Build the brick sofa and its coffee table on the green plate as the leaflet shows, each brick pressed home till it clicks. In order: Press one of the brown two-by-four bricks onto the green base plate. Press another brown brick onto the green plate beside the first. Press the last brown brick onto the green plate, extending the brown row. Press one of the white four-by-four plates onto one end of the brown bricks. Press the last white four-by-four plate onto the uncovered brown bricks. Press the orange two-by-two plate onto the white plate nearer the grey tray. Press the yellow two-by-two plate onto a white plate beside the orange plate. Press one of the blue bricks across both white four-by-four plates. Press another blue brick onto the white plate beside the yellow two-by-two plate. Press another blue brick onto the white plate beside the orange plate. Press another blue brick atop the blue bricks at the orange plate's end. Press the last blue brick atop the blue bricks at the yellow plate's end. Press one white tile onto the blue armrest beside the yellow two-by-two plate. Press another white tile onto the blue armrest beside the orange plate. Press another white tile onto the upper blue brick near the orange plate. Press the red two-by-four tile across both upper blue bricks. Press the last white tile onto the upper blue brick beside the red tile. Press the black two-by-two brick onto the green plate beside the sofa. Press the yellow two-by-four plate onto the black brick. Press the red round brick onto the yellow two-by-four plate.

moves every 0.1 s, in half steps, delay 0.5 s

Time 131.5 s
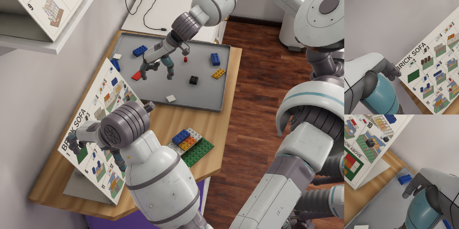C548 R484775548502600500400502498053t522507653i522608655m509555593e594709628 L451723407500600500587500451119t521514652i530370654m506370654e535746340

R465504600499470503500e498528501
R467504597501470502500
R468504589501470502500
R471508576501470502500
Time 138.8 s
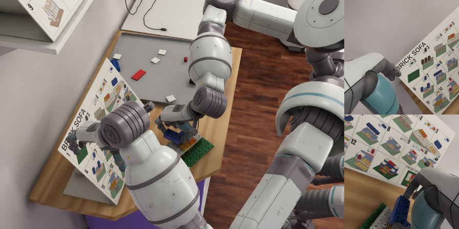C548 R502775468501600505416498554038t522518644i522598646m509556579e544704562 L451723407501600500587499451119t521514652i530370654m506370654e535745340

hold
hold
hold
R500500500
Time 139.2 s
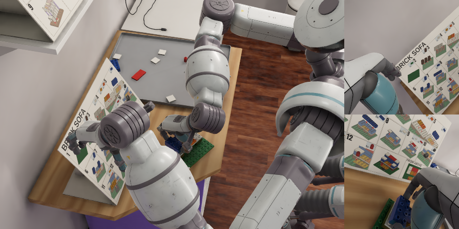C548 R503780463502600506426498567038t522518644i522598646m509556579e541708553 L451723407501600500587499451119t521514652i530370654m506370654e535745340

hold
hold
R501506502499500503500
R502510503
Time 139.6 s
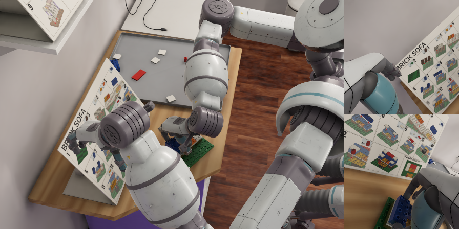C548 R503782463503600506430497571038t522518644i522598646m509556579e540710551 L451723407500600500587500451119t521514652i530370654m506370654e535745340

R502510503
R501506502500498500500
R500504500
hold
R501504502
R501506502
hold
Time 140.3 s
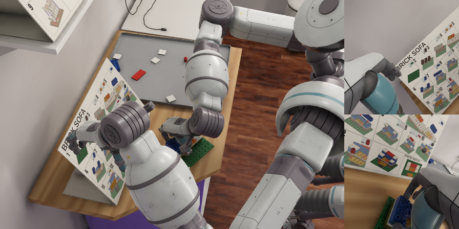C548 R503783464502600506430497571038t522518644i522598646m509556579e540710551 L451723407500600500587500451119t521514652i530370654m506370654e535745340

hold
R501500502
R501496502
R501496502
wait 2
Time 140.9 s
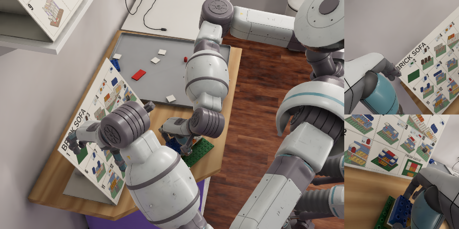C548 R503784464501600506429497570038t522519644i522598646m509556579e540711552 L452722407500600500587500451119t521514652i530370654m506370654e535745340

R500502500
R500504500
R500506500
hold
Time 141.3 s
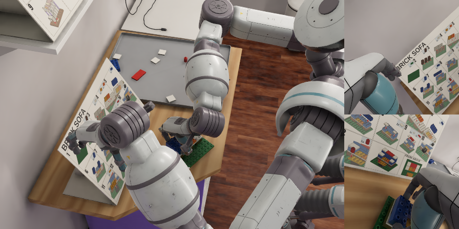C548 R504783464502600506429497570038t522518644i522598646m509556579e540711552 L451723407500600500587500451119t521514652i530370654m506370654e535745340

R500504500
hold
hold
R500512500t500509499i501490498m500500501
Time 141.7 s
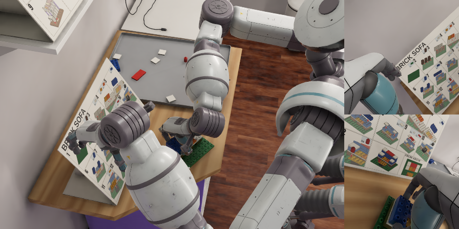C548 R504784464502600506429497570038t522518644i522598646m509556579e540711552 L451722407500600500587500451119t521514652i530370654m506370654e535745340

R500518500t501517497i502482496m500499502
R500526500501500502500t502524495i503476493m500500501
R500530500e497532499
R500532500501500502500t502524495i503477495m500500499e497542499
R500530500503500501500m500500499e497542499
R500526500
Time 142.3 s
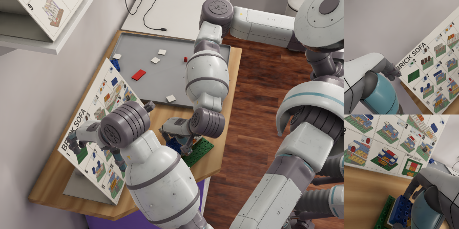C548 R504785464501600506429497571037t522519644i522597646m509556579e540711552 L452722407500600500587500451119t521514652i530370654m506370654e535745340

hold
hold
R500510500t502518497i502482497
R500500500t501506500i501494500
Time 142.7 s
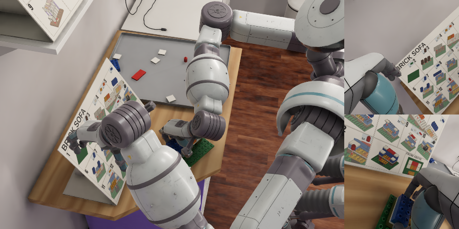C548 R504787464499600507430495571036t521520643i522597645m509556579e540715552 L452722407500600500587500451119t521514652i530370654m506370654e535745340

R500496500t500500501i500500501
R500492500t500499502i500500502
R500482500t499501501i499500502
R501470502t499501502i499500503
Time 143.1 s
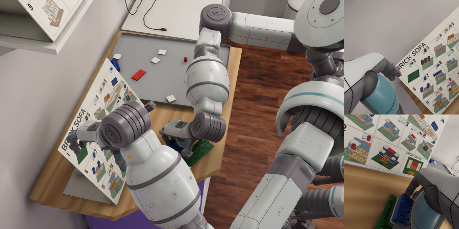C548 R504787464499600507430494571036t521520642i522597645m509556579e540718552 L452722407500600500587500451119t521514652i530370654m506370654e535745340

R498458505t499498505i500502506
R496450514t500496509i500505508m500499504
R494456538500502500500t500491508i500506505m500500507e513456539
R490468568500506500500t498494504i500505502m500500507e521434554
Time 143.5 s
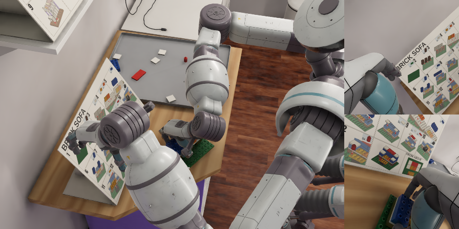C548 R504786464500600508429494571039t521517644i522599647m509556579e540717552 L451723407500600500587500451119t521514652i530370654m506370654e535745340

R487482590498508501500t500496501m500500508e529446576
R484494603497510499500t503498500m500500506e532474585
R484502610499510498500t503498500m500499506e536472585
R480502612499510498500i500501499e545432571
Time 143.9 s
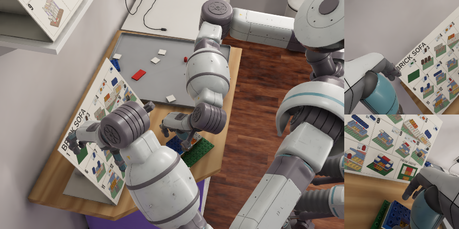C548 R503777466500600507429494571045t520514651i521604655m509555581e540714554 L451723407500600500587500451119t521514652i530370654m506370654e535745340

R482498611500510500500e550422568
R480496612498512501500e548454569
R475498610497512499500e545490576
R471504611497510499500e543504572
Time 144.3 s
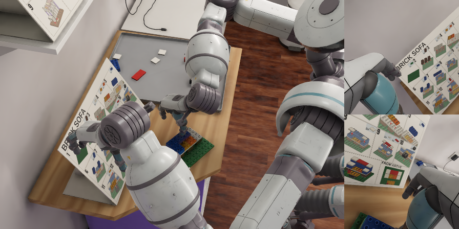C548 R501774485500600506434495575052t521508654i521607655m509555590e546704568 L452723407500600500587500451119t521514652i530370654m506370654e535746340

R463504610500510500500e540506563
R460504605500512500500e538504555
R454502602498512501500e534508548
R448500598498510501500e529506539
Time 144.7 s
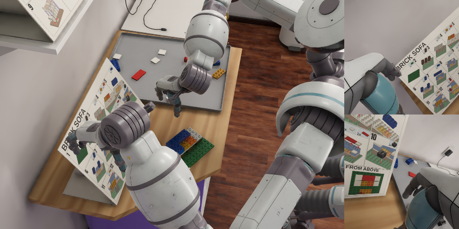C548 R497774508500600505440496580053t522508654i522608654m509554593e556692583 L452722407500600500587500451119t521514652i530370654m506370654e535745340

R442504597501510502500e522510531
R437506593501510502500e514512522
R431506589498510501500e508514514
R425502586498510501500e501514506
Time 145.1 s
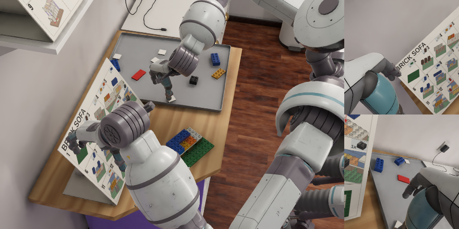C548 R489774531501600504446497584053t522508654i522608654m509554593e564693597 L451723407500600500587500451119t521514652i530370654m506370654e535746340

R421504579499512503500e488532500
R415504573499512503500
R414508567499510503500
R412502563500510504500
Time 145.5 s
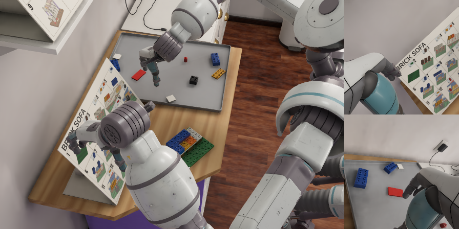C548 R477775551502600503453498588053t522508654i522608654m509554593e569695603 L451722407500600500587500451119t521514652i530370654m506370654e535745340

R420504554500510504500e469520465
R429508545499510503500e465516458
R439514534499510503500
R452522525502508503500
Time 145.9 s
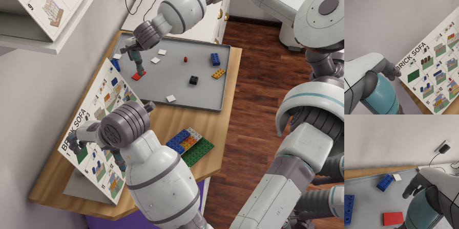C548 R461776568502600501460500592053t522508654i522608654m509554593e567701603 L451723407500600500587500451119t521514652i530370654m506370654e535745340

R468522516502506503500
R482522505501504502500
R494518501
R498510497
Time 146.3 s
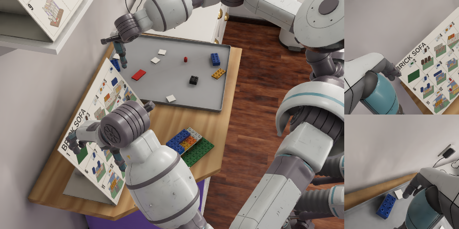C548 R445777579502600500467501594053t522508654i522608654m509554593e561706596 L451722407500600500587500451119t521514652i530370654m506370654e535745340

R499504498
hold
hold
hold
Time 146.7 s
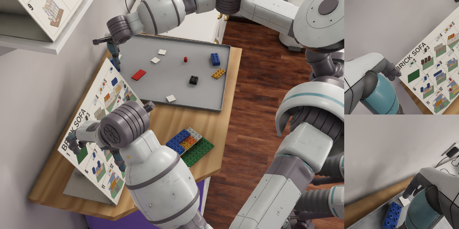C548 R439781582501600500471501596053t522508654i522608654m509554593e556711591 L451723407500600500587500451119t521514652i530370654m506370654e535745340

R499522498t500502500i500495499
R500542496t500504500i500493496e495520496
R500544496i500493494e498518497
R497526499501502502500t500503499i501495492e498512497
Rt499503497i501496492e499506498
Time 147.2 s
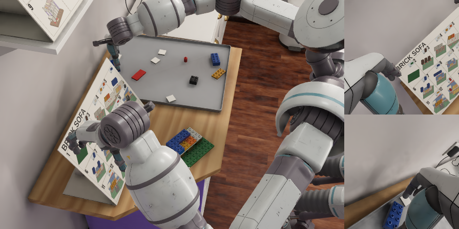C548 R439782582501600500471500596053t522508654i522608654m509554593e556712590 L451722407500600500587500451119t521514652i530370654m506370654e535745340

R500504500t500504495i502496492
Rt500505492i501496492
Ri502496492
Rt500501503i500499502
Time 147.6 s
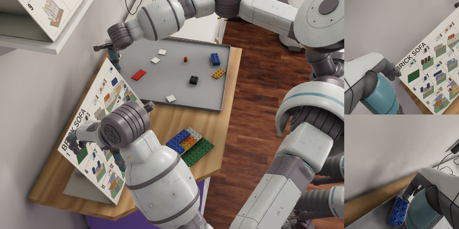C548 R439789582501600500471500596046t522511654i522601651m509554593e555715590 L451722407500600500587500451119t521514652i530370654m506370654e535745340

Rt500503506i500498504m500500497
Rt500506506i499496504m500499496
R500500500
R500498500t501508498i501494496m500500496
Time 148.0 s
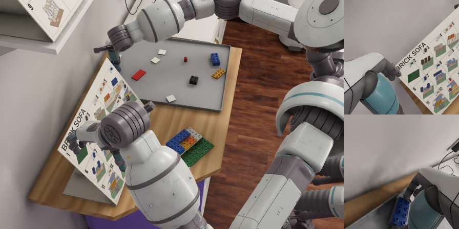C548 R438790582500600500471500596039t522515649i523595640m509554593e555716589 L451722407500600500587500451119t521514652i530370654m506370654e535745340

R500492500t501509496m500500496
R500482500i501495497m500500496
R500472500m500500496
R500466500t500507499m500500496
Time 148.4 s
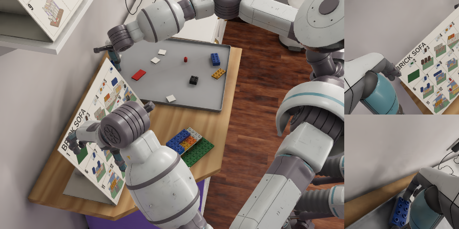C548 R438790582500600500471500596038t521515652i523594641m509554590e555715589 L452722407500600500587500451119t521514652i530370654m506370654e535745340

R500466500m500500496
R500474500
R500484500m500501498e502486499
hold
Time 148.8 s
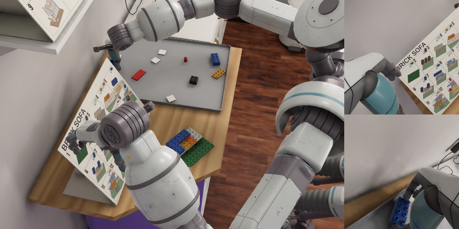C548 R438788582500600500472500596036t522517650i524594639m509554586e555715590 L451723407501600500587500451119t521514652i530370654m506370654e535745340

hold
Rm500502498
hold
R500498500
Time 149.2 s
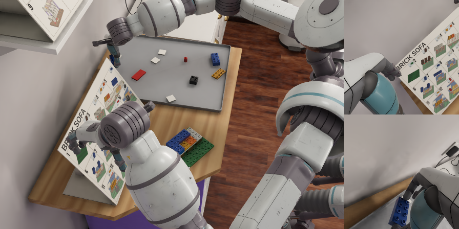C548 R438781582500600500472500596036t522517649i524594639m509554581e556712590 L451722407500600500587500451119t521514652i530370654m506370654e535745340

R507496496500498500500
R514494492500494500500
R528492484500492500500
R539494476501492502500
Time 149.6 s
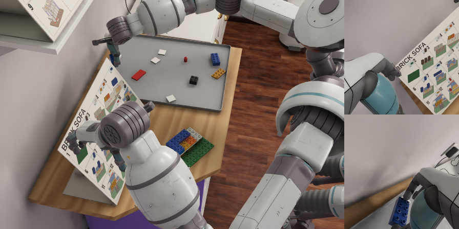C548 R438781582500600500472500596037t522517649i524594639m509556579e556711590 L451723407500600500587500451119t521514652i530370654m506370654e535745340

R555496467501492502500e532480540
R567496460500492500500e534476540
R578492451500492500500e537474541
R585492443500490500500e535476538
